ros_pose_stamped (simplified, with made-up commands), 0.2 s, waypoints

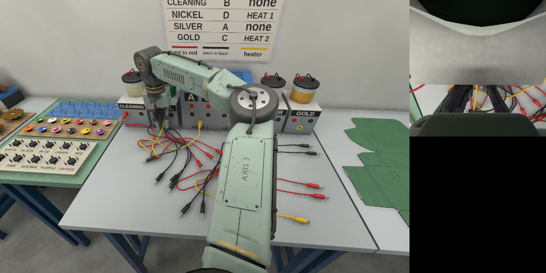R 812 204 850, 5 0 -100, 0 -100 0, 14. Base. Camera 240 5 1300, 75 5 -66, 6 -100 0
pose: {position: {x: 0.8118, y: 0.2038, z: 0.8504}, orientation: {x: 1.000, y: 0.000, z: 0.023, w: 0.001}}
gripper: {position: 0.0144}
base: {forward: 0.0000, left: 0.0000, turn_left: 0.000}

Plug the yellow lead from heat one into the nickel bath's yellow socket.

pose: {position: {x: 0.8120, y: 0.2039, z: 0.8505}, orientation: {x: 1.000, y: -0.001, z: 0.024, w: 0.002}}
gripper: {position: 0.0260}
base: {forward: -0.0001, left: -0.0001, turn_left: 0.000}
